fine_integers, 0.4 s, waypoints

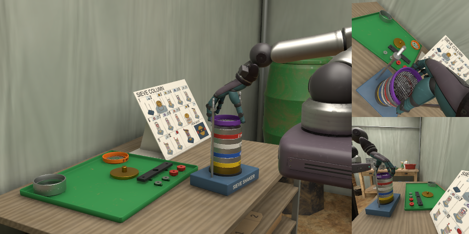R 428 -213 227, -3 -1 -100, 100 8 -3, 96, tips 15 -11 123, 21 99 125, 4 100 125, -12 96 122, -27 91 109. Base. Camera -113 1058 551, 48 -84 -23, -87 -50 0
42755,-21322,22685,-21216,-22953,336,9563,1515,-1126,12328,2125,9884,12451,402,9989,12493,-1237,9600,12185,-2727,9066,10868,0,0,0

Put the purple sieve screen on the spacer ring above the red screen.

42664,-21303,21530,-21200,-23088,364,8026,1656,3969,12424,1963,6875,12457,472,8229,12437,-1167,9087,12176,-2722,9074,10898,-9,6,0
